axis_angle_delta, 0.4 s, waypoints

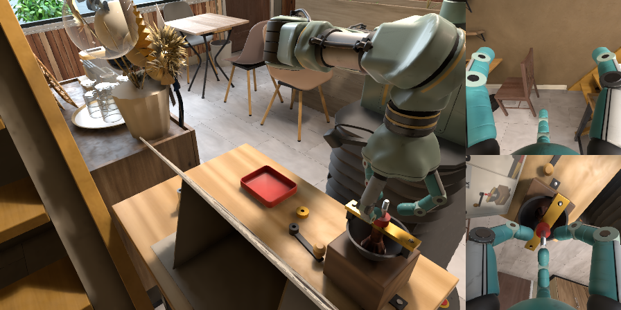R 428 154 178, 0 0 -100, -100 -4 0, 33, tips 0 -24 132, 21 12 133, -21 12 132. L 399 508 381, 99 14 -7, 15 -89 43, 142, tips 0 82 147, 71 -41 147, -71 -41 147. Base. Camera 802 324 540, -43 -70 -57, -82 56 -7

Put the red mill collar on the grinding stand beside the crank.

right position: 0.0 0.0 -2.8; rotation: 0.75 -0.58 0.31 0.2; gripper: 3.3; thumb: 0.0 0.0 0.0; index: 0.0 0.0 0.0; middle: 0.0 0.0 0.0
left position: 0.0 0.1 0.0
base: 0.0 0.0 0.0
